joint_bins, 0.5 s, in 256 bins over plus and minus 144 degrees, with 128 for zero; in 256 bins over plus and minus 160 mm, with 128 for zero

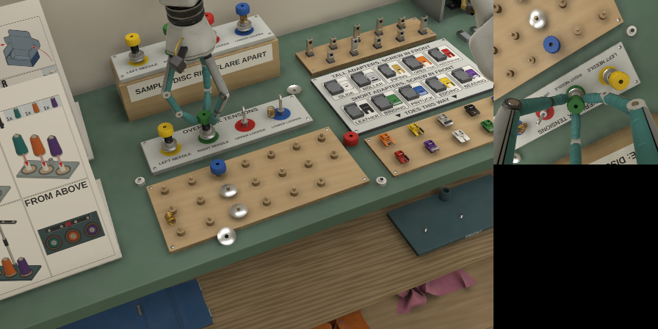R joints 36 105 -59 75 -71 70 -157, 319 -721 55, 0 0 -100, 61 -79 0, 26, tips 0 -19 200, 17 10 199, -16 10 200. Torso joints 351. Base. Camera 368 112 732, -10 -71 -70, -97 22 -9

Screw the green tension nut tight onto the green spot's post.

125 128 130 128 129 127 184 9 128 144 122 109 117 120 147 116 119 128 128 128 128
